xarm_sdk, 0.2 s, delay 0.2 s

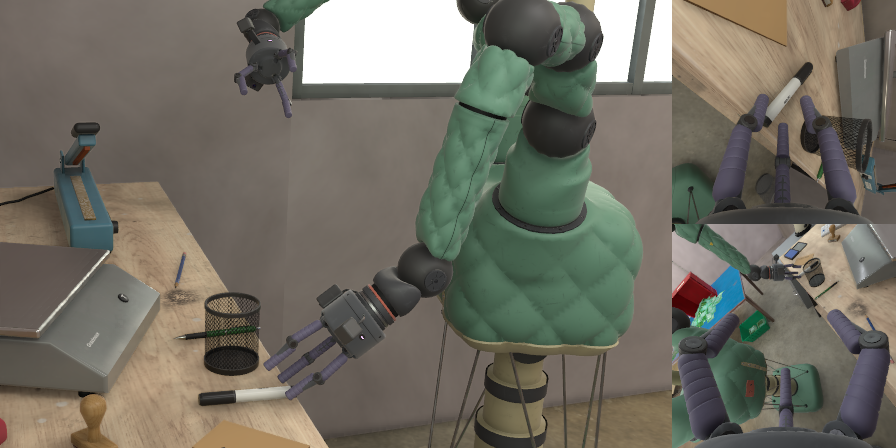R 510 -21 1205, -17 91 -38, 98 18 -1, 102. L 463 538 914, 77 20 -61, 59 15 80, 43. Camera 445 1702 1516, -3 -95 -31, -100 2 5
right.set_servo_cartesian([509.8, -21.5, 1204.7, -178.3, -67.7, 99.0])
right.set_gripper_position(849)
left.set_servo_cartesian([462.8, 537.5, 913.6, 127.3, -0.1, 104.5])
left.set_gripper_position(358)

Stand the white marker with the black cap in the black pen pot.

right.set_servo_cartesian([509.0, -22.3, 1205.0, -178.5, -67.8, 99.2])
left.set_servo_cartesian([464.7, 537.7, 899.2, 127.3, -0.1, 104.5])
left.set_gripper_position(241)
